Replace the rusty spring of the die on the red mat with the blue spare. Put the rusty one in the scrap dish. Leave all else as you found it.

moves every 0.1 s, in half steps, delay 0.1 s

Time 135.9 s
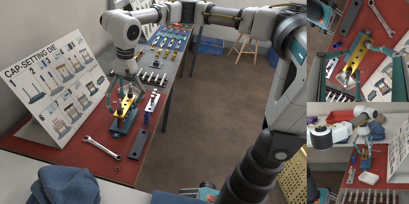C536 R484626413500600500403500524090t500462699i551529700m450529699e540552481

Rt500513502i479488500m521488500
Rt500522497i483490502m517490502
Rt500527493i475486497m524486497
Rt500527492i476486495m524486495
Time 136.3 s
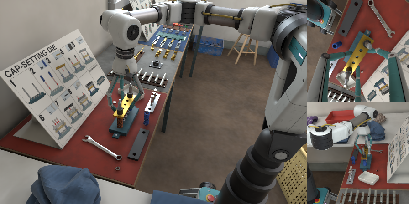C536 R484626412500600500403500524057t500475699i534522701m466522701e540552481

Rt500527491i479485495m521484495
Ri490486498m510485498
Ri500487500m501487500
Rt500527491i503487500m497487500
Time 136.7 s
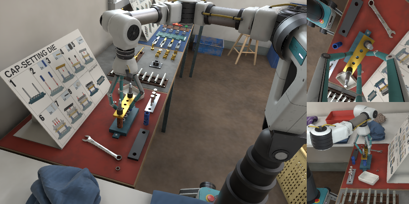C536 R484627412500600500403500524047t500476698i526521700m474521700e540552481

Ri505487500m496487500
Ri506487500m494487500
hold
R498498500
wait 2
R498486500
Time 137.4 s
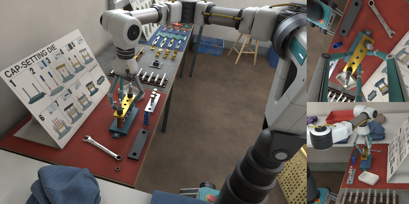C536 R484626412500600500403500524049t500476698i528521700m473521700e540552481

R498472500
R498450500
R498430498
R498420498e498456502
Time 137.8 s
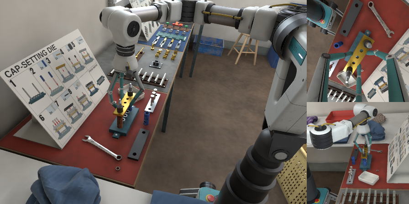C536 R484621413500600500403500524050t500476698i528521701m472521701e540550482

R498418498
R498428498
R498440498
R498458498
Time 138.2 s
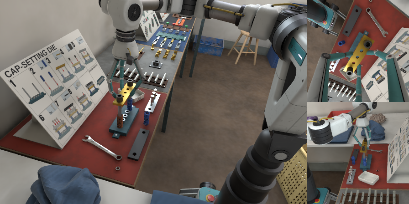C536 R484610413500600500403500525050t500477698i528522701m472522701e539543482

R501472496
R502480498
R502486498
hold
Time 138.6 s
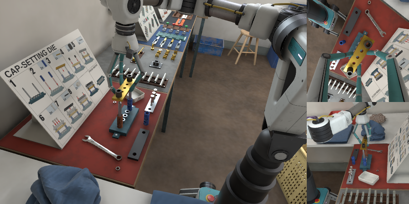C536 R483607413500600500403500524050t500477698i529522701m472522701e539542482

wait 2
R506486489
R515478476
R530478447
R546490419
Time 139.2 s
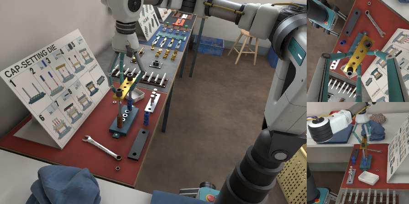C536 R485605410500600500403500525050t500477698i528522701m471522701e538541480

R555524402
R555560402
R551594414
R545612425
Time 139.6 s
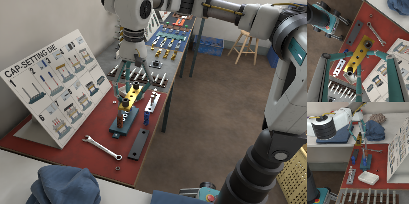C536 R493611396500600500403500524050t500477698i528522701m472522701e533545473

R539616434
R535608442
R527580454
R520552469
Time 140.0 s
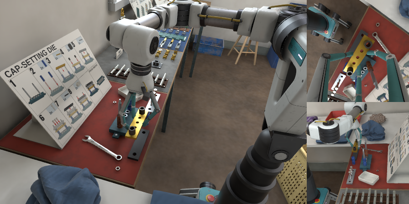C536 R499630385500600500403500525050t500477698i529522701m472522701e530555467

R509526483
R508512491
R503504494
hold
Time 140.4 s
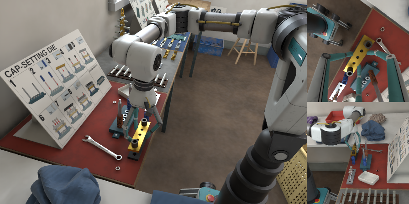C536 R501636383500600500403500525050t500477698i529522701m472522701e530557466

hold
hold
R502506498
R502518498
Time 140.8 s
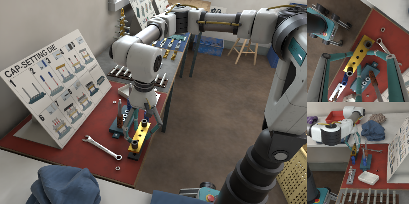C536 R501636382500600500403500524050t500477698i529522701m472522701e530558466

R502528498
R500532498
R502528498
R502520498
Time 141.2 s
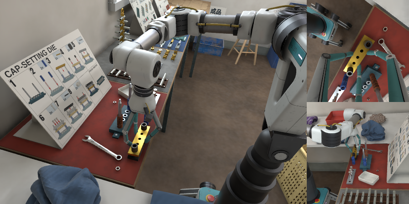C536 R501642383500600500403500525050t500477698i529522701m472522701e530561466

hold
hold
hold
R500498498t500482500i521512500m479512500
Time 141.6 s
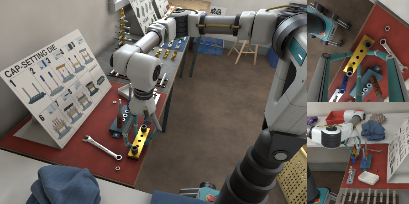C536 R501643383500600500403500525050t500477698i528522701m471522701e531561466

Ri525515500m475515500
Rt500481500i525516499m475516499
R502500498t500492500i511506498m489506498
Rt500501501i500496499m500496499
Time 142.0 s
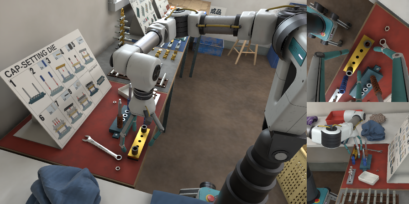C536 R501643383500600500403500524105t500458698i556538700m444538700e530561466

Rt500504501i495493499m505493499
Rt500504501i495494500m505494500
hold
Ri499498500m501498500
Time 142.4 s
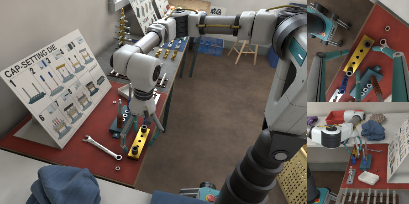C536 R501643383500600500403500524091t500462699i551530700m449530700e531561466

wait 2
R500484498t500501485i496497500m504497500
R500466498t500507470i491495500m509495500
R498436500t500508472i490494500m510494500
R491412506t500510484i490494498m510494498
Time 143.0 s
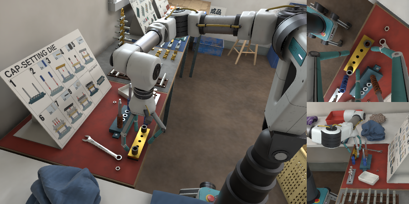C536 R501639383500600500403500525073t500469671i543525700m457525700e530559466

R474392521t500504496i490494487m510494487
R452382540502502500500t500504499i490494478m510494478
R434386557i490494472m510494472
R423400565500504500500t500501500i491495481m509495481
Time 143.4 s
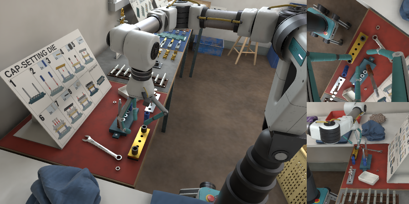C536 R495623387500600500403500525049t500475667i529517682m471517682e531549469

R423440563t500503499i498499501m502499501
R430484558t500511494i489494500m510494500
R454534538t500499500i497499497m503498497
R476568520
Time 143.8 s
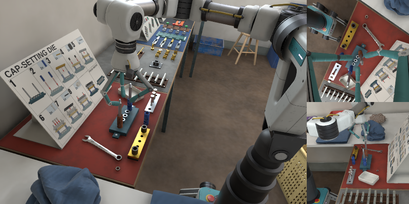C536 R483614398500600500404500526028t500483664i519511672m480511672e532546472

R493590505t500493504m497502497
R500594500
R503582496
R503566496
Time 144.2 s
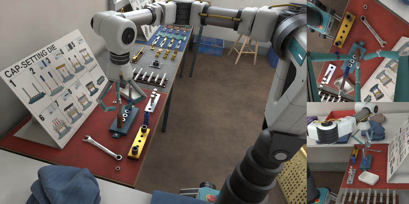C536 R481629399500600500404500526036t500475668i521513668m479512667e533554472

R503550496
R502538498
R500524498
hold
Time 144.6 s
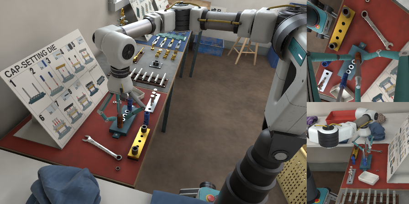C536 R481637399500600500404500526036t500475668i521513668m479512667e533558471

hold
hold
hold
Rt500505500i496497500m504498500
hold
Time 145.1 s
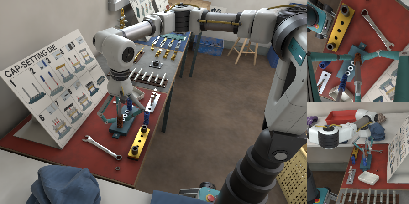C536 R481638399500600500404500526034t500477668i520512668m480512667e533558471

Rt500505500i496497500m504498500
Rt500505500i496497500m504497500
Rt500505500i496498500m504497500
Rt500505500i496498500m504498500
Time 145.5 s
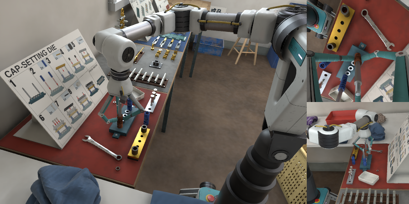C536 R481638399500600500404500526020t500484668i515508668m485508667e533558471

Rt500501500i499500500m504498500
Rt500502498i497498498m502499498
Rt500504497i494497497m505497497
Rt500507496i492495495m507496495
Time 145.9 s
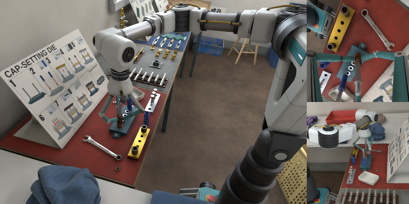C536 R481638399500600500404500526018t500485667i514508667m486508667e533558471

R502492498m507496496
R502482498
R502462498
R500436498
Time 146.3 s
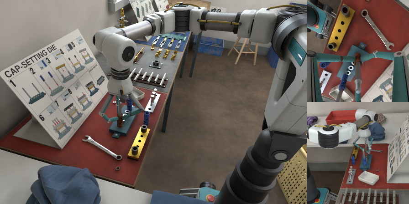C536 R481636399500600500404500526017t500485667i513507667m487508667e533557471

R500410498
R501392496
R502384498
R502380498
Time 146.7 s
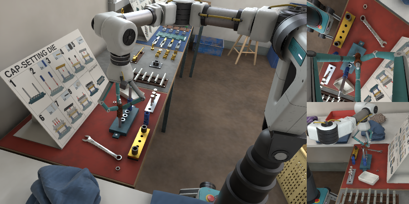C536 R481621399499600500404499526017t500485667i513507667m487508667e532549472

R502392498
R501416496
R503446496
R501468496
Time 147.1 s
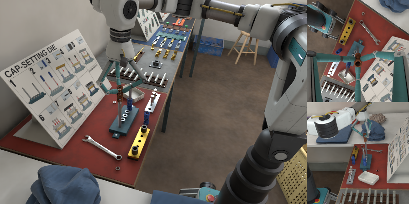C536 R481606399500600500404500526017t500485667i513507667m487508667e532542472

R500480498
hold
hold
hold
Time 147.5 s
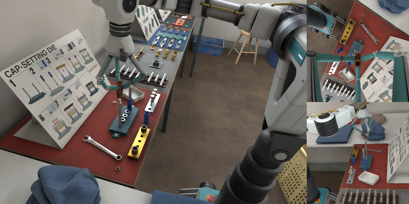C536 R481603399500600500404500526017t500485667i513507667m487508667e532541471

R503498496
hold
R502496500500502500500
R503492515496510499500i493497496m506495496
R505486536488522498500
R510488579475544491500
R512492620462564485500e594536617
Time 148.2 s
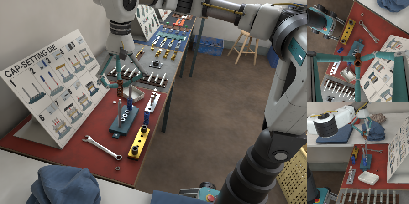C536 R481602402500600496406502533017t500485667i513508667m486507667e536542477

R514498653454582475500
R516504666449586468500
R517522650453580467500
R514546631462568466500
